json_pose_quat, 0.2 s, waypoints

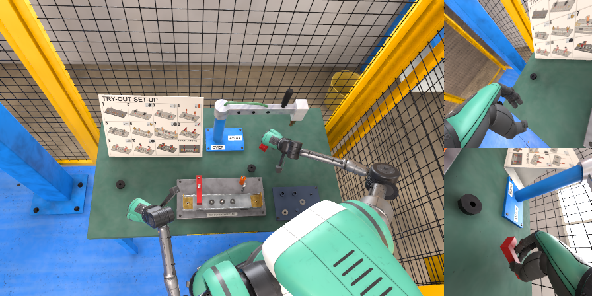R 522 -301 50, 29 -40 -87, 81 59 0, 6, tips 18 36 124, 25 57 126, 5 55 125, -10 43 56, -22 42 51. L 409 330 169, 0 0 -100, -82 -58 -1, 33, tips 15 -23 125, 23 -71 125, 6 -71 126, -10 -40 66, -21 -39 59. Base. Camera 54 286 1336, 37 -26 -89, -43 -90 8
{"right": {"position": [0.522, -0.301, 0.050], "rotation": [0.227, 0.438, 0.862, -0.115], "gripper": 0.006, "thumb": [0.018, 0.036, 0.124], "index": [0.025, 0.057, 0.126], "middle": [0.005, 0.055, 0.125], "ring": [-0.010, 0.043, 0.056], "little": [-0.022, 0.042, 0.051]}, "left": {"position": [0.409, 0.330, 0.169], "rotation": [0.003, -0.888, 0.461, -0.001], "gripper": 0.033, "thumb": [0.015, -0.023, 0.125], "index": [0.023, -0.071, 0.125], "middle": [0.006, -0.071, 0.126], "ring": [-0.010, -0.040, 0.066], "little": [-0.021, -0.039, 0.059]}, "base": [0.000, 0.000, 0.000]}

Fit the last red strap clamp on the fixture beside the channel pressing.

{"right": {"position": [0.516, -0.294, 0.056], "rotation": [0.211, 0.556, 0.790, -0.149], "gripper": 0.000, "thumb": [0.017, 0.066, 0.110], "index": [0.021, 0.042, 0.118], "middle": [0.005, 0.041, 0.117], "ring": [-0.011, 0.043, 0.055], "little": [-0.021, 0.042, 0.052]}, "left": {"position": [0.408, 0.330, 0.169], "ring": [-0.010, -0.040, 0.065]}}
